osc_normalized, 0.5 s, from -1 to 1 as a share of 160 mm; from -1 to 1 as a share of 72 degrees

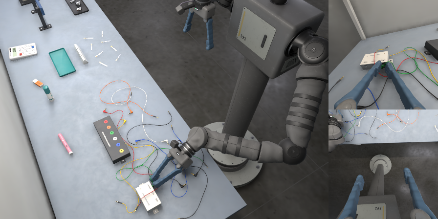R 327 -94 1194, 0 0 -100, 9 -100 0, 124. L 731 214 877, 93 10 -36, -4 -93 -38, 12. Camera 927 596 1926, -32 -50 -80, -84 54 -1

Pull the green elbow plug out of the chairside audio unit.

[0.000, 0.000, 0.000, 0.000, 0.000, 0.000, -1.00, -0.003, 0.038, -0.018, -0.216, 0.148, 0.020, 0.80]
